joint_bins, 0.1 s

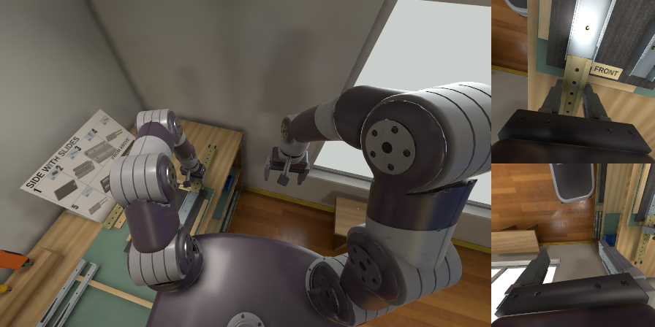R joints -24 10 9 122 0 40 24, 345 -61 332, 0 0 -100, 0 100 0, 94. L joints 17 43 46 73 2 17 -23, 433 301 61, 2 0 -100, 8 100 0, 39. Torso joints 804. Base. Camera 13 11 888, 55 8 -83, 15 -99 0

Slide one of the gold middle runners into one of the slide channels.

128 128 128 128 128 128 128 255 128 126 130 130 130 125 123 90 128 128 128 128
